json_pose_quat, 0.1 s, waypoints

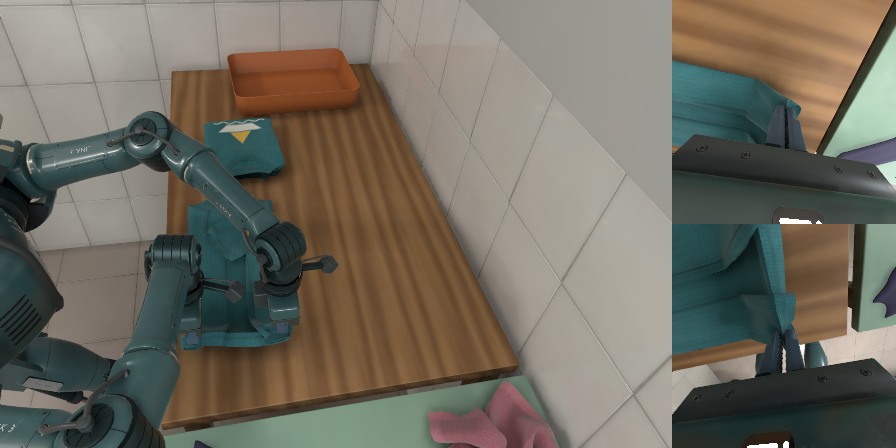R 369 -50 79, -1 0 -100, -1 -100 0, 6. L 524 -53 79, -1 0 -100, 0 -100 0, 2. Base. Camera 469 -584 869, 18 69 -70, 98 -19 6
{"right": {"position": [0.369, -0.050, 0.079], "rotation": [0.000, 1.000, -0.004, -0.004], "gripper": 0.006}, "left": {"position": [0.524, -0.053, 0.079], "rotation": [0.001, -1.000, 0.000, 0.004], "gripper": 0.002}, "base": [0.000, 0.000, 0.000]}

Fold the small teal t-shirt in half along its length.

{"right": {"position": [0.369, -0.047, 0.082], "rotation": [0.001, 1.000, -0.006, 0.002], "gripper": 0.007}, "left": {"position": [0.524, -0.050, 0.083], "rotation": [0.002, -1.000, 0.008, 0.004], "gripper": 0.000}}
